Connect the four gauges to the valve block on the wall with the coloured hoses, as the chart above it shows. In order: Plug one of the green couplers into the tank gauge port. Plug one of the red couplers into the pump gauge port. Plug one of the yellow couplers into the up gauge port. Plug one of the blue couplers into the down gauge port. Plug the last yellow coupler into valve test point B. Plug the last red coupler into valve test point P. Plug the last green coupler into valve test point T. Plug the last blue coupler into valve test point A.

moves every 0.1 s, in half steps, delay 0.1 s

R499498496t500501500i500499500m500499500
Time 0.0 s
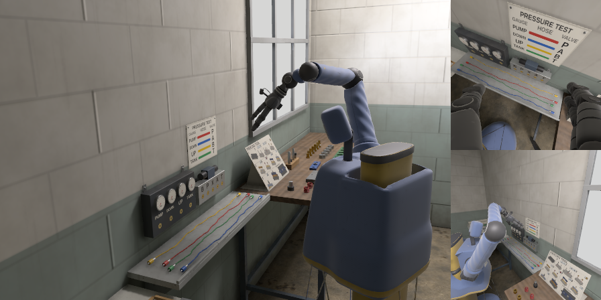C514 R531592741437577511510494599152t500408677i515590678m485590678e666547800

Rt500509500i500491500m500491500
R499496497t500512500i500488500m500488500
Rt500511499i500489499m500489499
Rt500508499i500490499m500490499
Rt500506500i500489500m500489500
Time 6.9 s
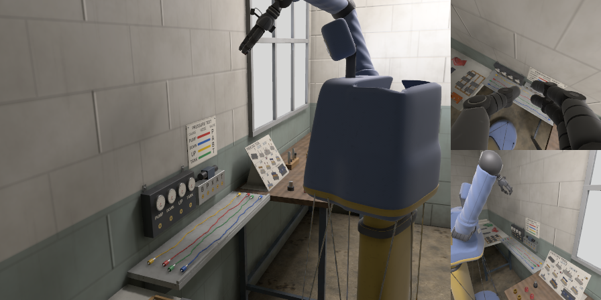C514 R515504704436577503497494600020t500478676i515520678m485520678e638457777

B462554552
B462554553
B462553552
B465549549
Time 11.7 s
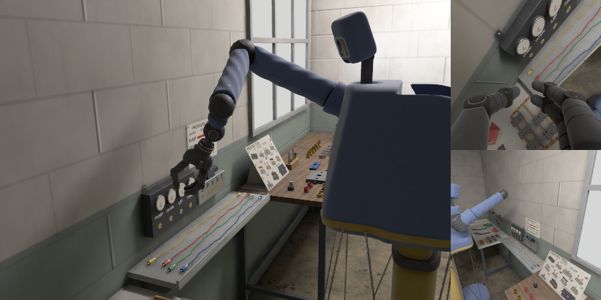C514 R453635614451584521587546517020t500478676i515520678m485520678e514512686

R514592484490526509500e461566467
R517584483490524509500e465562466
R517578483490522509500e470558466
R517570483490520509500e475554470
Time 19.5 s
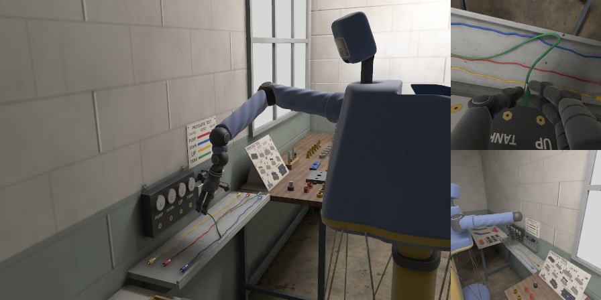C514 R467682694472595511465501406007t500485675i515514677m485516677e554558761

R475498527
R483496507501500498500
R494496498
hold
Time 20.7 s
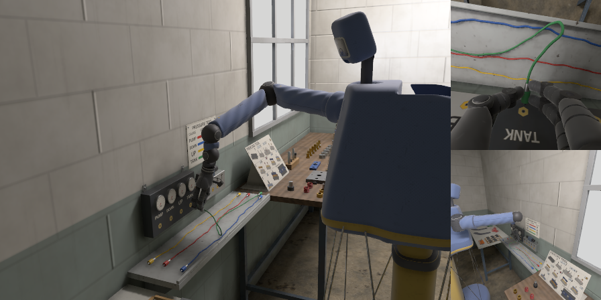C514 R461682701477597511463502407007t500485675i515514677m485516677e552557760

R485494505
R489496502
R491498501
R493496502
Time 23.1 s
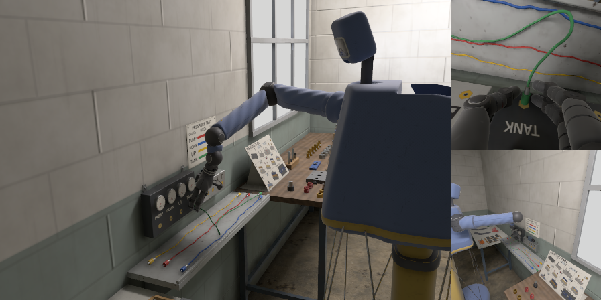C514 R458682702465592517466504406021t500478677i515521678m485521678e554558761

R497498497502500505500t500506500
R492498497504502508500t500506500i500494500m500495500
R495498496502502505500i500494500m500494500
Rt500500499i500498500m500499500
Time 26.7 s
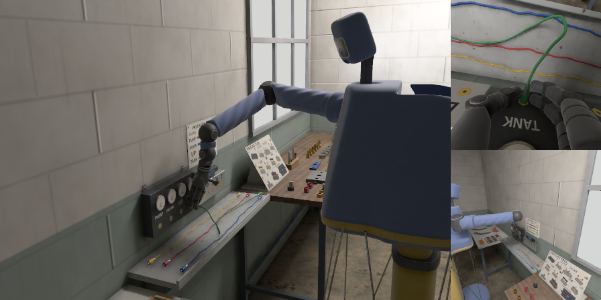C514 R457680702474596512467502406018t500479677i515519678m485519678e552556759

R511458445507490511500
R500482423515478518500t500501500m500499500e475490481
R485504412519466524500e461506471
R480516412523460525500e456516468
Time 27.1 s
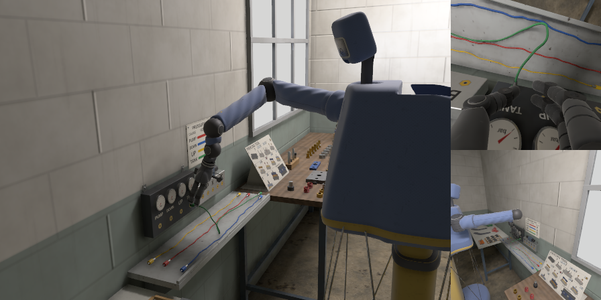C514 R458673689462592515478506403021t500478677i515521678m485521678e547552755

R479520421524458523500e463520472
R481522423525456519500
R481524423526454516500
R478526420527454507500
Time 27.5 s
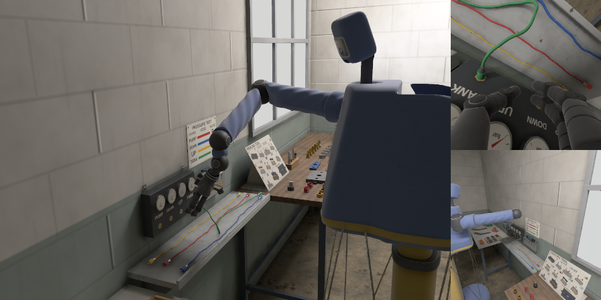C514 R452677673444582515507523403020t500478677i515521678m485521678e538556747

R474524419527454497500e449510448
R473524420522454485500e447494441
R474522425519456475500e448488437
R476520430519458471500e449486433
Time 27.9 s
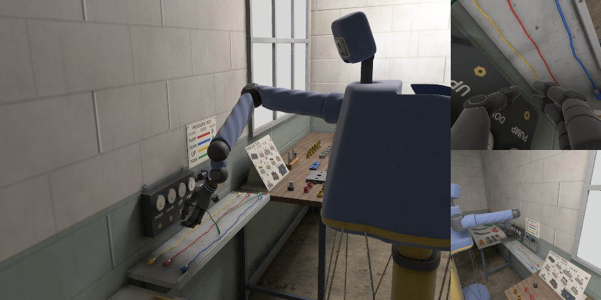C514 R447684656444582510541538417020t500478677i515521678m485521678e525556733

R477518434516460467500
R476520436514460467500
R474522436514460467500
R475524434511462468500
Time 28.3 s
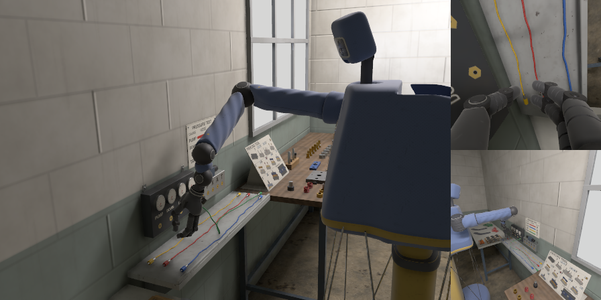C514 R442689642463593507572533439020t500478677i515521678m485521678e515554717

R473528433509464467500e451508406
R474534442506472470500
R475540451504482476500
R483538475503490486500
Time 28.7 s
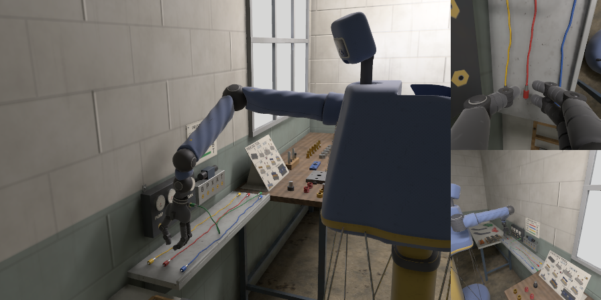C514 R436696629483598506590518460020t500478677i515521678m485520678e505558697

R492532493500496494500
R497516501
R500504500
hold
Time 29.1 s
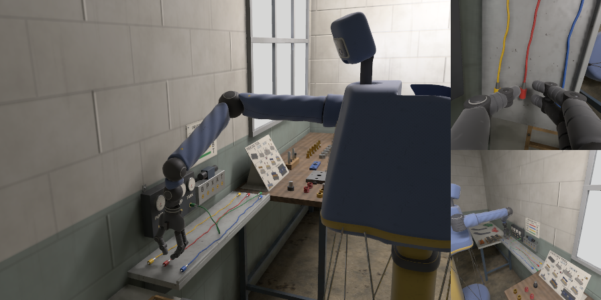C514 R434702628488599506592513463020t500478677i515521678m485520678e504561695

hold
R494514500502500501500
R488530504502498501500
R489532502
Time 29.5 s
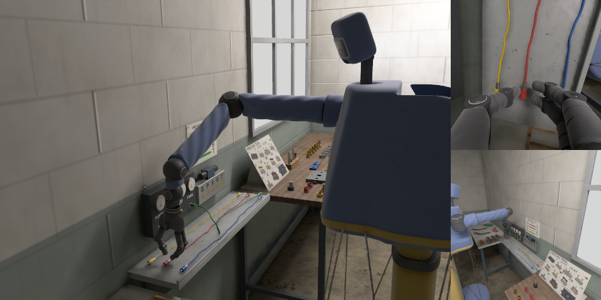C514 R433705628488599506592514463020t500478677i515521678m485520678e503564693

R494522500500500500500
R497512497498500495500
R498502493496500492500
R498498493496500492500
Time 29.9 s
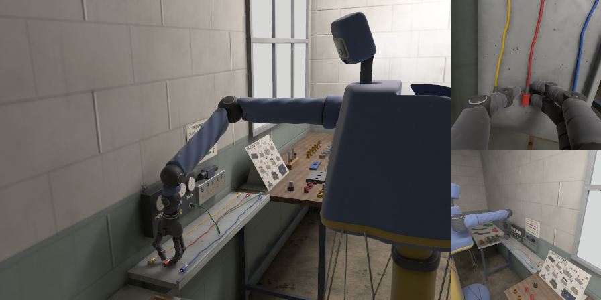C514 R431709628490599505592511464020t500478677i515521678m485520678e502567692

R496500492496500492500
R496500492494500492500
R496500492496500492500
R498500495498500493500
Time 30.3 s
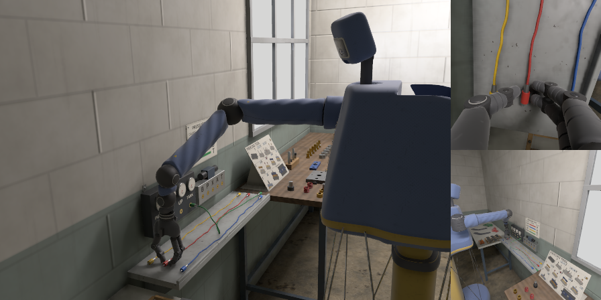C514 R431710627496600502593505463020t500478677i515521678m485520678e502569691

R499502496498500495500t500505500i500496500m500496500
R501502498t500506500m500495500
R501504498t500506500i500496500m500495500
Rt500506500i500496500m500495500
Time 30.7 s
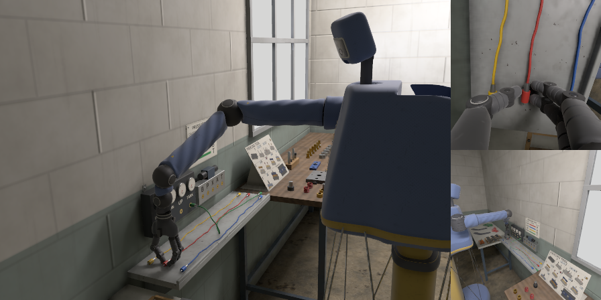C514 R430710626499600500593501463013t500482677i515518678m485517678e501570689

Rt500501500i500496500m500500499
Rt500502499i500499500m500498499
Rt500514493i500491496m500489495
Rt500526487i500482492m500479492
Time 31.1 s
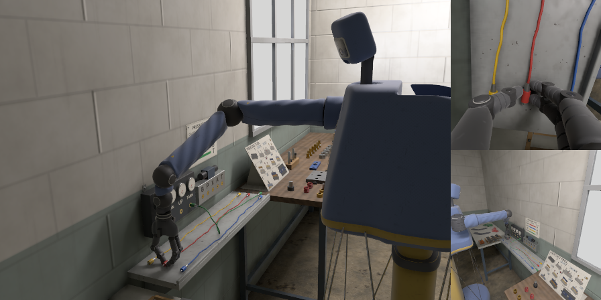C514 R430710626499600500593501463011t500483677i515516678m485517678e501570689

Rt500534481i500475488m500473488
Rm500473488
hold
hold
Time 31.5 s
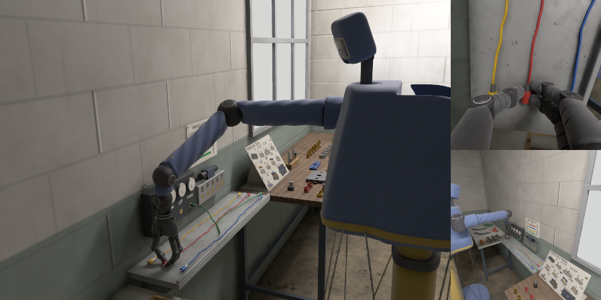C514 R430710626499600500593501463007t500486676i515515677m485516678e501570689

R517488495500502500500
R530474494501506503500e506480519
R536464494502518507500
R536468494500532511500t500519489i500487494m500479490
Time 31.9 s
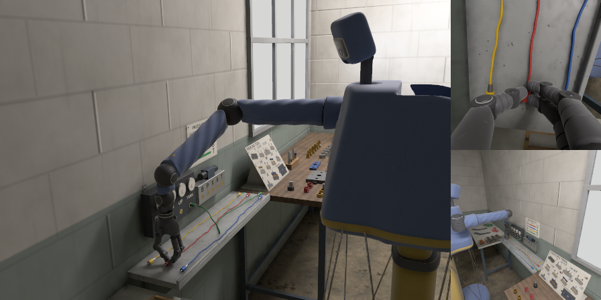C514 R433707626499600500592501461000t500496671i515506674m485511676e502567692

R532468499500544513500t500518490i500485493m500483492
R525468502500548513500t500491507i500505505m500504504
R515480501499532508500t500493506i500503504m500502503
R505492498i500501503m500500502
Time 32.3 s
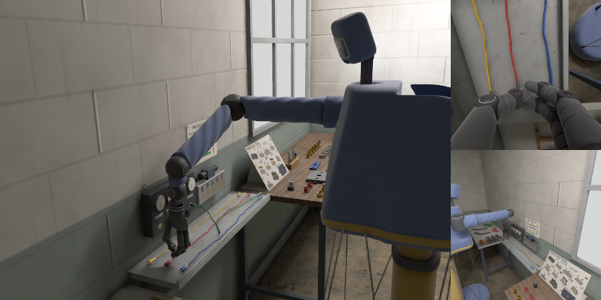C514 R440701626490599502577509436000t500498672i515507675m485507676e506565701

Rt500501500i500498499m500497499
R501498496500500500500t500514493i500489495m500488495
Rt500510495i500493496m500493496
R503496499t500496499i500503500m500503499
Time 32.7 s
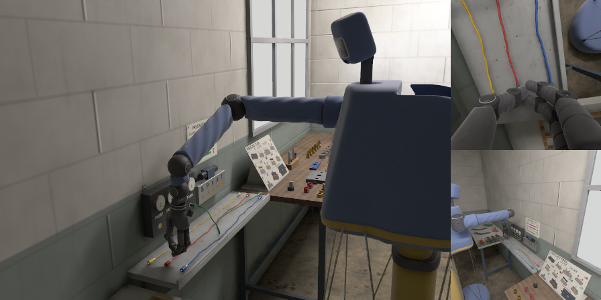C514 R440700626488599502573510432000t500495675i515507676m485506677e506566702

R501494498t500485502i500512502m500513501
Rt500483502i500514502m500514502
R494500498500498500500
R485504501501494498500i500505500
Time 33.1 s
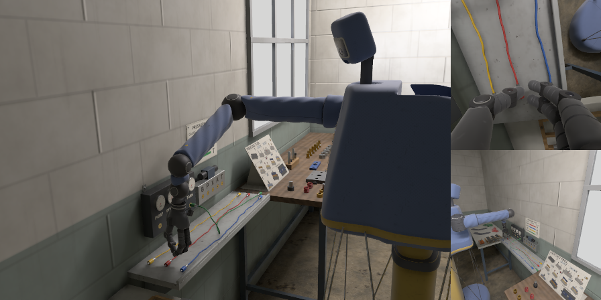C514 R440699626488599502573510432015t500481676i515518678m485518678e506565702

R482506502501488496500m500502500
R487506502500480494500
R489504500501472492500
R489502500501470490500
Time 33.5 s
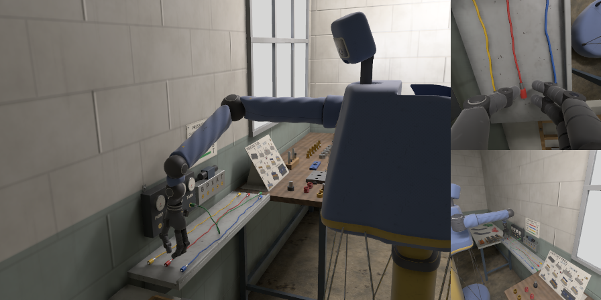C514 R437701627492600501581507441021t500478677i515521678m485521678e505565699

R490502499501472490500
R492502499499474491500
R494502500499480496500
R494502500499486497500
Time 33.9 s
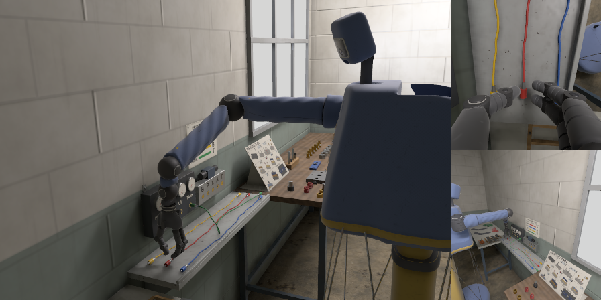C514 R435702627499600500591501459021t500478677i515521678m485521678e503565695

R494500498501492498500
hold
R501498498500500500500
hold
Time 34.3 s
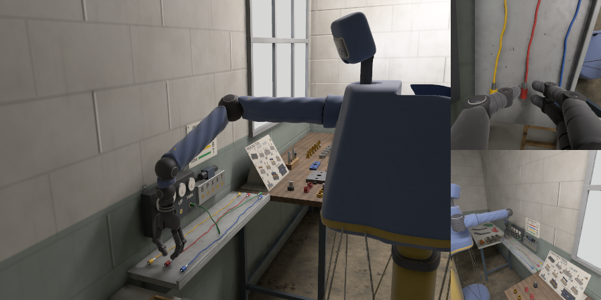C514 R434703627500600500593500464021t500478677i515521678m485521678e503565694

hold
hold
R500512500500498500500
R500526500
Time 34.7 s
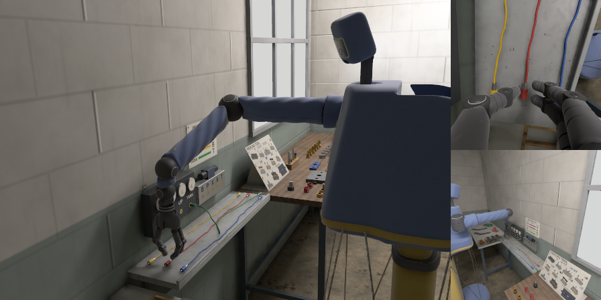C514 R433703628500600500593500464021t500478677i515521678m485521678e503566694

R499528496
R497522490
R496516488
R496510488t500504500i500496500m500495500e492506480
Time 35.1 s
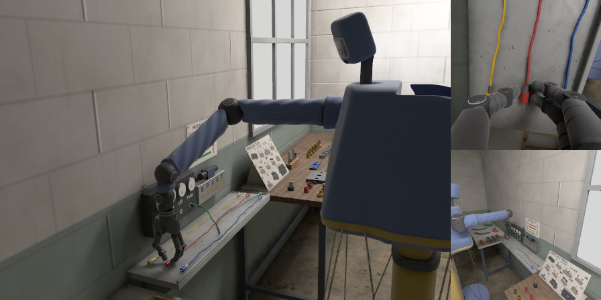C514 R433709627500600500594500465021t500478677i515521678m485521678e502570692

R499506491t500505500i500495500e495504485
Rt500505500m500495500e496506492
Rt500505500i500495500m500495500
Rt500499500i500495500m500499500
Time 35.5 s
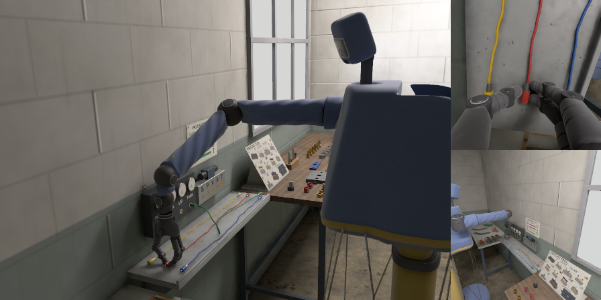C514 R432710626500600500594500465012t500482677i515516678m485516678e502569690

Rt500501500i500499500m500498500
Rt500514494i500491496m500489496
Rt500526487i500482491m500480491
Rt500534481i500475488m500473487
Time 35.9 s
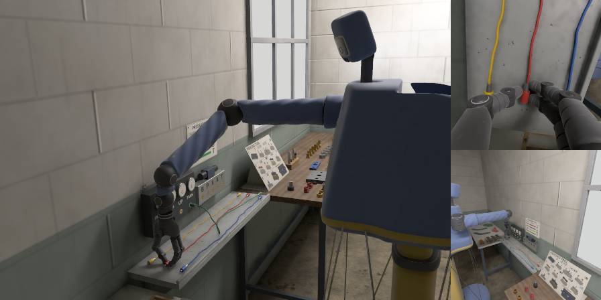C514 R432710626500600500594500465009t500483676i515514678m485515678e502569690

Ri500475488m500473487
hold
hold
R517488495
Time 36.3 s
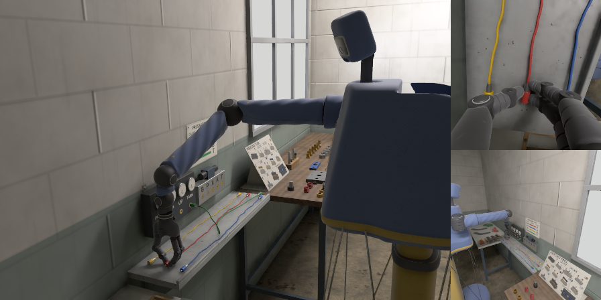C514 R432710626500600500594500465007t500485675i515514677m485515678e502569690

R530474494501504503500
R536464494502518507500
R536460496500534511500
R530464500500546513500
